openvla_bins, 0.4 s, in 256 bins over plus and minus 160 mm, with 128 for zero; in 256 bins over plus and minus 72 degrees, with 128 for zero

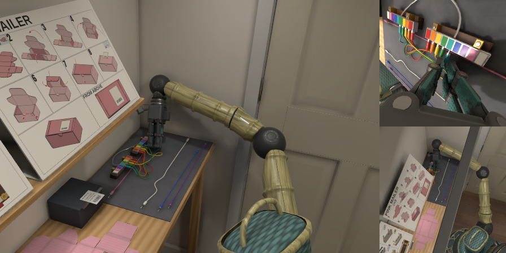R -138 66 1371, -9 99 -7, 21 9 97, 11. Base. Camera 763, 6 -87 -48

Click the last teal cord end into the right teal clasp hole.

128 128 128 128 128 128 49 128 128 128
